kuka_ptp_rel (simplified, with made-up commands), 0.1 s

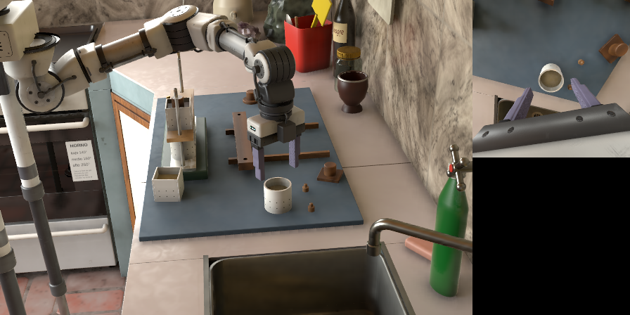R joints -15 105 92 82 -105 -91 -6, 759 -258 108, 0 0 -100, 87 50 0, 76. Torso joints 670. Base. Camera 641 -1421 767, 3 88 -48, 100 -6 -6

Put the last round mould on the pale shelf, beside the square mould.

PTP_REL {A1 -0.04, A2 -0.04, A3 0.01, A4 0.10, A5 0.04, A6 0.05, A7 -0.05}
